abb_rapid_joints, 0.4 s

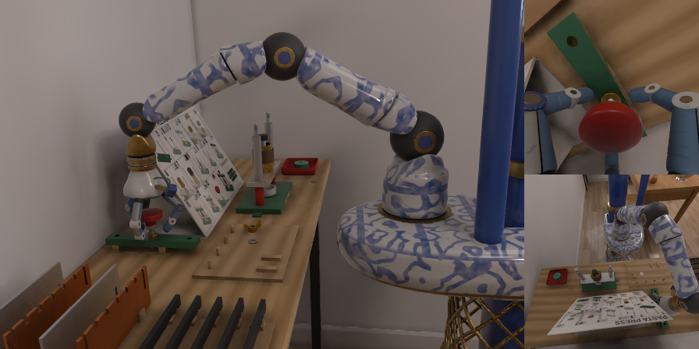R joints -12 51 1 66 0 63 -15, 636 129 843, 0 0 -100, 88 47 0, 53, tips 0 -35 136, 30 17 135, -30 17 136. Torso joints 461. Base. Camera 207 1108 1273, 17 -94 -29, -99 -16 -5
MoveAbsJ [-12.2,50.7,0.6,66.0,-0.5,63.1,-15.0], vmax, fine, tool0;
g_MoveTo 53.0;
Set_thumb [0.0,-34.8,136.4];
Set_index [29.7,16.8,135.5];
Set_middle [-29.8,17.4,135.6];
Set_torso [461.0];
Set_base [0.0,0.0,0.0];

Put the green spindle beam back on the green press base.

MoveAbsJ [-12.3,50.8,0.6,66.0,-0.5,62.9,-15.0], vmax, fine, tool0;
g_MoveTo 43.1;
Set_thumb [0.0,-30.9,132.8];
Set_index [23.6,13.7,132.5];
Set_middle [-24.1,13.7,132.6];
Set_base [-0.1,0.1,0.0];
